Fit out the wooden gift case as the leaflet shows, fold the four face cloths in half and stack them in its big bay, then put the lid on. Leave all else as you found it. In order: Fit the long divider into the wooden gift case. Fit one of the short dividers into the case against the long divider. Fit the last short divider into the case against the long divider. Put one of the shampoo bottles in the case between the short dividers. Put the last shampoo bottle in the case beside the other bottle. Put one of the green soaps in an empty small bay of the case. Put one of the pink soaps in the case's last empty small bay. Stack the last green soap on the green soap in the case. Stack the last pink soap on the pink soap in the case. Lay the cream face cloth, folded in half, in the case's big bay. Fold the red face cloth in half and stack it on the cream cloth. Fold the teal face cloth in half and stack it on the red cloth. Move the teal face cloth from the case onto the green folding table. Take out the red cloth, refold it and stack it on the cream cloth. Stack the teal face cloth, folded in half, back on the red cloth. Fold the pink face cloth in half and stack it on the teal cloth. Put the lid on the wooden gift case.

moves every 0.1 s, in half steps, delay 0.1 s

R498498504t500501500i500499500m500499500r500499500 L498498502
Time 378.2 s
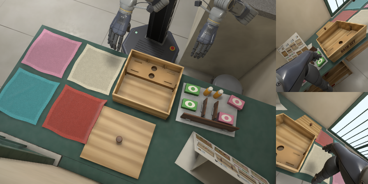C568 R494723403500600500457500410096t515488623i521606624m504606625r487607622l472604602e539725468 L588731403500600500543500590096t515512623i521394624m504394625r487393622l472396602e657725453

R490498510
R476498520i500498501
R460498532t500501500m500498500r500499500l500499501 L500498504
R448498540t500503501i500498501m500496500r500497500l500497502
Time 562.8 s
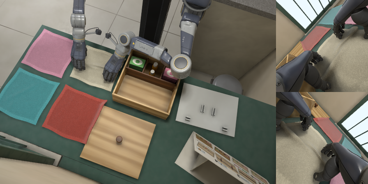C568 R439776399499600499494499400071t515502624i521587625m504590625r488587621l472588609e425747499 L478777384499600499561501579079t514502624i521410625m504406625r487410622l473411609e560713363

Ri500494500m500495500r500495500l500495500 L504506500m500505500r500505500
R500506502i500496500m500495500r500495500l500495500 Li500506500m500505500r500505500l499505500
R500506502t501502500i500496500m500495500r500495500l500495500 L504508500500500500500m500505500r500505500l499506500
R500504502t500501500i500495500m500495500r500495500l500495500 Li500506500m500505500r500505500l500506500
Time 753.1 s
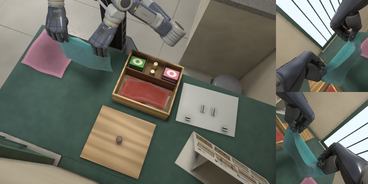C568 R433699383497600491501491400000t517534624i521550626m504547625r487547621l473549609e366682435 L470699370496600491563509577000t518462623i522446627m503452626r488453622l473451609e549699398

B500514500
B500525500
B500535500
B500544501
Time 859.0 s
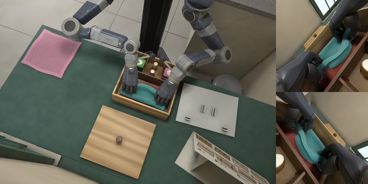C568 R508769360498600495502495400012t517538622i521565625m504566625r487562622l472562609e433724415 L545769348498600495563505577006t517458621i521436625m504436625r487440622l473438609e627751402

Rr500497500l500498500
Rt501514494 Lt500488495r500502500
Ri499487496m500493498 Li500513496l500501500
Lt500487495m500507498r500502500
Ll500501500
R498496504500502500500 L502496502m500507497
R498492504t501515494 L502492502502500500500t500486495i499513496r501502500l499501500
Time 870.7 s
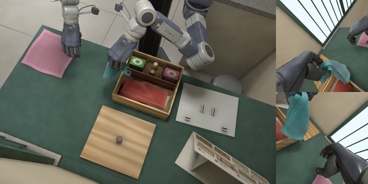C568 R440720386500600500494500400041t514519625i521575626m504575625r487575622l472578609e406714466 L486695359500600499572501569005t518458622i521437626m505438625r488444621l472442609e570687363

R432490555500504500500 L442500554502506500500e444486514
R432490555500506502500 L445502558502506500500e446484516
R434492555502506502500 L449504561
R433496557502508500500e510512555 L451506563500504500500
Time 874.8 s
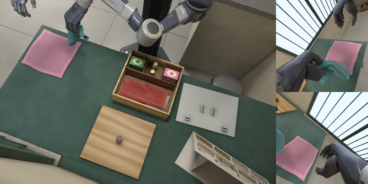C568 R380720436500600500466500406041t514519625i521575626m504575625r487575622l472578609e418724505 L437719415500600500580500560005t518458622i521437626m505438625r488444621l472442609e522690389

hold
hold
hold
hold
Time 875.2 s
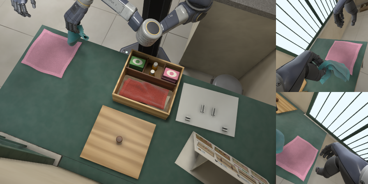C568 R380720436500600500466500406041t514519625i521575626m504575625r487575622l472578609e418724505 L437719415500600500580500560005t518458622i521437626m505438625r488444621l472442609e522690389

hold
hold
hold
L506500501500498500500
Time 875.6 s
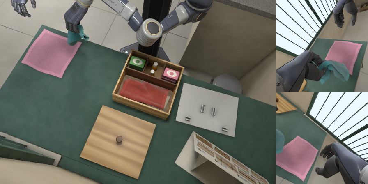C568 R380720436500600500466500406041t514519625i521575626m504575625r487575622l472578609e418724505 L437719415500600500580500560005t518458622i521437626m505438625r488444621l472442609e522690389

L508500499500494500500
L510502497500490500500
L510504497500488500500
L513506495498486500500
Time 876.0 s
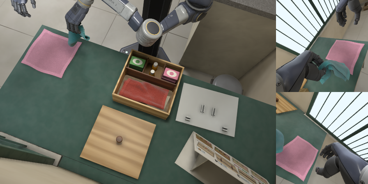C568 R380720436500600500466500406041t514519625i521575626m504575625r487575622l472578609e418724505 L439720415500600500576500565005t518458622i521437626m505438625r488444621l472442609e522690389

L515508496498484500500
L517508496500484500500
L517508496500482500500
L519510494500480500500
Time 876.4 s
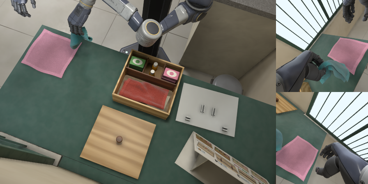C568 R380720436500600500466500406041t514519625i521575626m504575625r487575622l472578609e418724505 L442722413500600500567500574005t518458622i521437626m505438625r488444621l472442609e522691389

L519512494500482500500e500500500
L517516494500482500500
L517520496498480500500
L517526496498480500500
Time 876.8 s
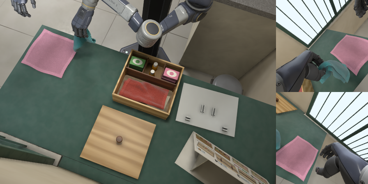C568 R380720436500600500466500406041t514519625i521575626m504575625r487575622l472578609e418724505 L445725412500600500555500583005t517458622i521438626m505438625r488444621l472442609e522692389

L515530496500480500500
L515532494500484500500
L519536496500488500500
L521542494500492500500e507518489
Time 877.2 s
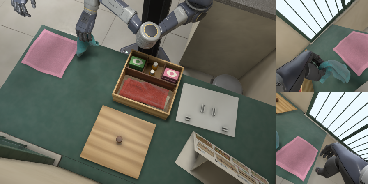C568 R380720436500600500466500406041t514519625i521575626m504575625r487575622l472578609e418724505 L448733410500600500545500589005t517458622i521438626m505438625r488444621l472442609e522696388

L523544494500496500500
L527544493
L531542491500502500500
L535538490500504500500
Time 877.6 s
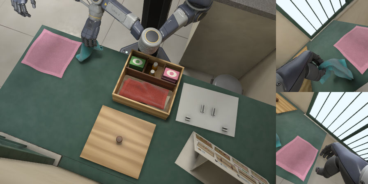C568 R380720436500600500466500406041t514519625i521575626m504575625r487575622l472578609e418724505 L453743409500600500544500590005t517458622i521438625m505438625r488444621l472442609e526701384

L539536490500506500500
L541534488500506500500e533518469
L541534488500506500500e535514470
L540534488500506500500
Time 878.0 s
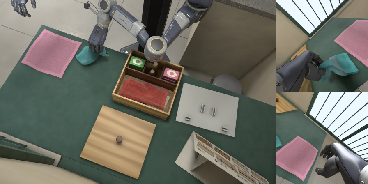C568 R380720436500600500466500406041t514519625i521575626m504575625r487575622l472578609e417724505 L461751406500600500548500588005t517458622i521438625m505438625r488444621l472442609e533706377

L540534488500506500500
L541534488500508500500
L541534488500508500500
L539534490500506500500
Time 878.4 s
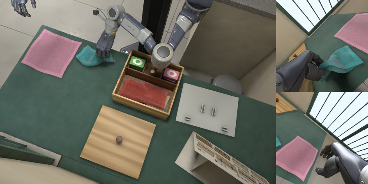C568 R380720436500600500466500406041t514519625i521575626m504575625r487575622l472578609e417724505 L470758403500600500552500585005t517458622i521438626m505438625r488444621l472442609e541711372

L535532492500506500500
L531530493500508498500e532510485
L527530493500508500500e530504487
L525528495500506500500e527510489
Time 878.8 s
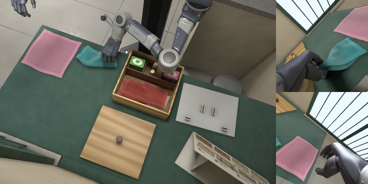C568 R380720436500600500466500406041t514519625i521575626m504575625r487575622l472578609e417724505 L476765401500600500557500582005t517458622i521438625m505438625r488444621l472442609e548713369

L523524496500506500500e523514492
L516520498500506500500
L512516497
L508508499500502500500
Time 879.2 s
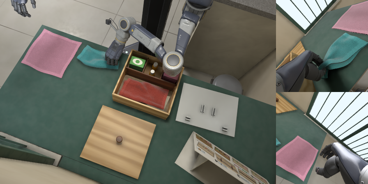C568 R380720436500600500466500406041t514519625i521575626m504575625r487575622l472578609e418724505 L480770400500600500560500580005t517458622i521438625m505438625r488444621l472442609e553716367

hold
hold
Lt500489495i499511496m500505498r500499500l500499500
Lt499501499i499503498m500499499r499493501l499492501
Lt498516502i500493500m500491500r500491500l500489500
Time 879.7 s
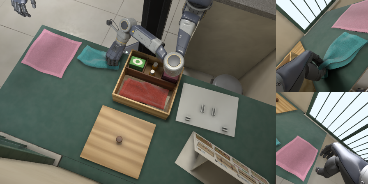C568 R380720436500600500466500406041t514519625i521575626m504575625r487575622l472578609e418724505 L480771400500600500560500580006t517459622i521437625m504438625r488442622l472440610e553716367

Lt498520502i500490500m500489500r500487500l499486500
Lt498520502i500489500m500490500l500489499
Lt499511501i500494500m500496500r500492500l500493500
Lt500503500i500498500l501497500
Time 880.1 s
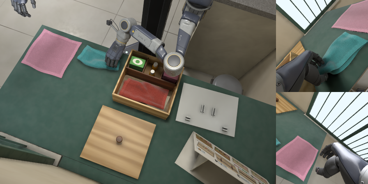C568 R380720436500600500466500406041t514519625i521575626m504575625r487575622l472578609e418724505 L480770400500600500560500580039t515480624i521426625m504426625r488429622l472425609e553716367

Li500501500
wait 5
L502500500
hold
hold
hold
R513500493500498500500 L502488502
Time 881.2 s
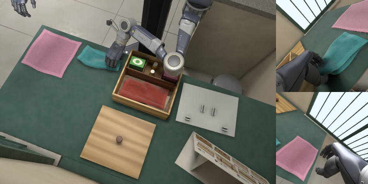C568 R380720436500600500466500406041t514519625i521575626m504575625r487575622l472578609e418724505 L480771400500600500560500580038t515480624i521427625m504427625r488427622l473424609e553716367

R526502485500496500500 L502476502
R539502476500494500500 L500466502
R548504469500494500500i500499500l501499500 L500458504
R556504464500492500500 L500450502e492470499
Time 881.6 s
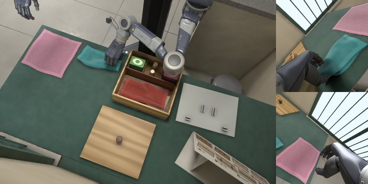C568 R387721431500600500469500405041t514519625i521575626m504575625r487575622l472578609e417725503 L479764400500600500560500580038t515480624i521427625m504427625r488427622l473424609e552713367

R561504460500490500500m500499500r500499500l500499500 L500444500e494464497
R567504457500490500500e494506485 L503440494
R574506452500490500500t500501500e492504481 L505438490
R576506450500488500500e489502473 L508436485
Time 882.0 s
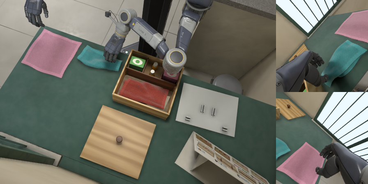C568 R401722422500600500476500403040t514519625i521574626m504574625r487575622l472577609e415726499 L479751399500600500560500580038t515480624i521427625m504427625r488427622l473424609e552706366

R576506450500488500500i500499500e486500466 L510440481
R576506450498488500500e486498464 L519448476
R578506450498488500500m500499500r500499500l500499500 L527460471498502500500
R578506450500490500500 L538474468
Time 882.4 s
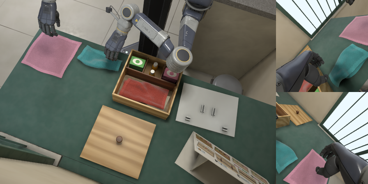C568 R418724410500600500485500401039t515520625i521573626m504574625r487574622l472576609e412726491 L483740394500600500561500579038t515480624i521427625m504427625r488427622l473424609e558701364

R578506450500490500500 L548488463
R580508452500492500500 L555496460
R579510454500494500500e486484446 L555498460
R579510456498496500500e488482444 L555498460
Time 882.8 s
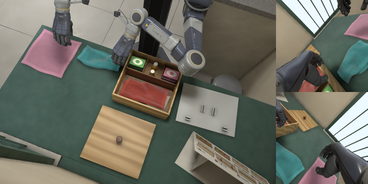C568 R434726399499600501491501400038t515520625i521573626m504573625r487574622l472576609e409723479 L494739385500600499561500579038t515480624i521427625m504427625r488427622l473424609e573702361

R579510458498496500500e491482435 L557498460500502500500
R581512458500496500500e492482427 L557500460
R581514456500496500500e496480423 L557500458
R581512456e501480420 L557500458
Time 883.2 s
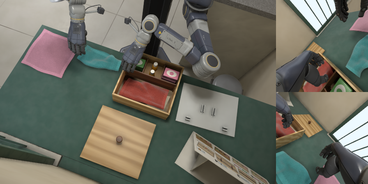C568 R451729390499600501494500400038t515520625i521573626m504573625r487574622l472576609e407719464 L505739376500600500562500579038t515480624i521427625m504427625r488427622l473424609e590705362

R581512456498498500500e509480415 L557498460
R581512458498496500500e518480411 L557498460500502500500
R579512458e521482414 L557500460
R579512458500498500500e528482412 L557500460
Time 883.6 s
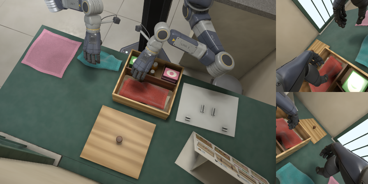C568 R469732380499600500496500400038t515520625i521573626m504573625r487574622l472576609e410714445 L518738366500600499563500578038t515480624i521427625m504427625r488427622l473424609e607709366

R579512458500496500500e533486415 L555498460
R577512460e537488421 L552498461
R573512462498498500500e540488430 L552498463500500500500
R570510463498498500500e541490436 L550500465
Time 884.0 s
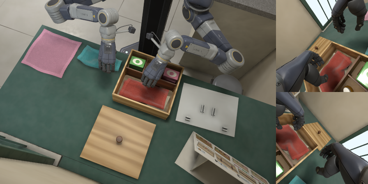C568 R485735371499600500498500400038t515520625i521573626m504573625r487574622l472576609e418711427 L529738357500600500563500578038t515480624i521427625m504427625r488427622l473424609e620713374

R566510465 L546500467500502500500
R560510468500498500500 L541500470
R555510472500496500500 L537498472
R549508475 L533498475e524502521
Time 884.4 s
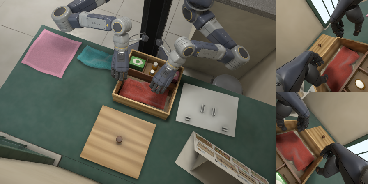C568 R499738363499600501500501400038t515520625i521573626m504573625r487574622l472576609e428709415 L539738350500600500563500577038t515480624i521427625m504427625r488427622l473424609e628716380

R541506478498498498500 L528498479
R534504484e522494480 L524498484
R525504489e520494484 L517498490
R513500493 L511500495
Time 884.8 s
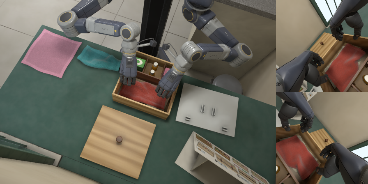C568 R507739359500600500501500400038t515520625i521573626m504573625r487574622l472576609e434708410 L544738346500600500563500577038t515480624i521427625m504427625r488427622l473424609e632716384

R504500500 L502500498
hold
hold
hold
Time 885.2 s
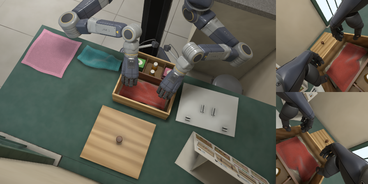C568 R507739358500600500501500400038t515520625i521573626m504573625r487574622l472576609e435708410 L544738345500600500563500577038t515480624i521427625m504427625r488427622l473424609e632717384

L500498504
L497498506
hold
R498498504 L498498504
hold
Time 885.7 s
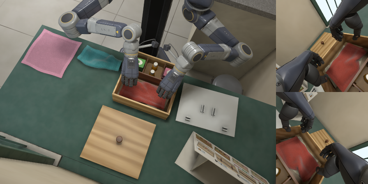C568 R507739358500600500501500400038t515520625i521573626m504573625r487574622l472576609e435709410 L544738346500600500563500577038t515480624i521427625m504427625r488427622l473424609e632716384

hold
hold
R498512502502500500500m500501500 L500510504i500499500r500499500
R498528502t500499500i500501500r500501500l500501500 L500524504t500501500m500499500r500498500l500499500
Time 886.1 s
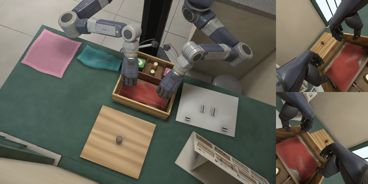C568 R507740358500600501501501400038t515520625i521573626m504573625r487574622l472576609e435709410 L544739346500600500563500577038t515480624i521427625m504427625r488426622l473424609e632717384

R500538502504500498500 L498538504
R500544504506500497500i500502500m500502500r500502500l500502500 L500546504502500498500t500502500i500498500m500498500r500498500l500498500
R498548504506500497500 L500548504
R497548506506500499500t500498500i500502500m500502500r500502500l500502500e493524509 L500550504t500502500i500498500m500498500l500498500
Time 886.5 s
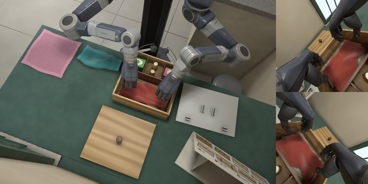C568 R507750359502600505501505400041t514519625i521575626m504575625r487575622l472577609e434715411 L544749346500600501563499577041t515481624i521425625m504425625r487424622l473422609e632723386

R499548506504500498500e493520509 L499550506r500499500
R502548504504500498500 L499550506
R501546506504500498500 L502548504502500500500e504524517
R501544506 L502546504e502520514
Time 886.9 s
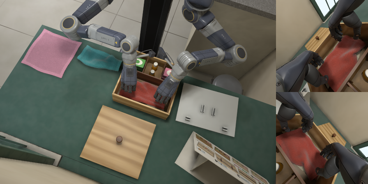C568 R507760360502600509501509400044t514517625i521576626m504576625r487576622l472578609e434720413 L544760347500600502563498577043t515482624i521424625m504424625r487423622l473421609e633729390

R499540506502500498500 L500542504e500520514
R499536506 L500538504
R500528504 L502530504
R500520504 L500522504
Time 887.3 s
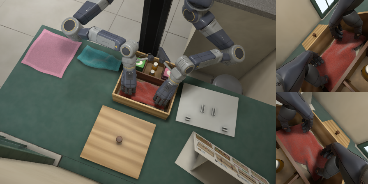C568 R508768360503599510502510400044t514517625i521576626m504576625r487576622l472578609e434724415 L544769347500600502563498577043t515482624i521424625m504424625r487423622l473421609e633734393

R500510504 L500510502
hold
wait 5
L500500500
hold
